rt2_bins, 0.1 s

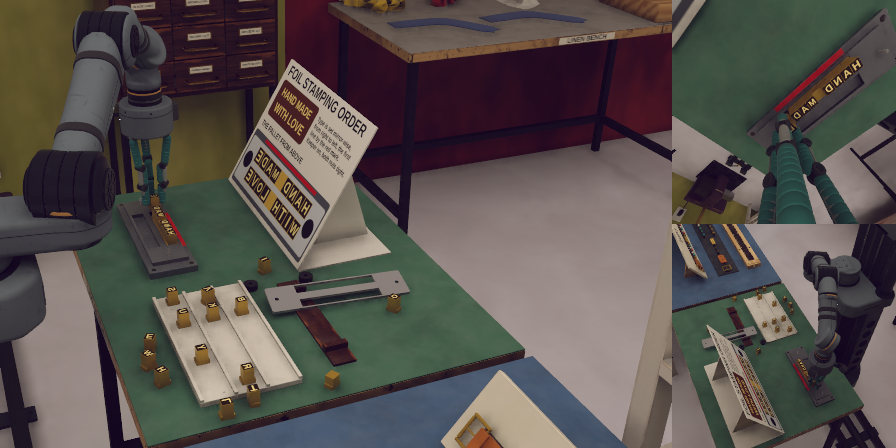R 420 404 48, 0 -1 -100, 0 -100 1, 21. Base. Camera 80 -1230 853, 37 81 -47, 91 -40 2

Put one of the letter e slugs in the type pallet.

0 128 128 125 128 128 128 222 128 128 128
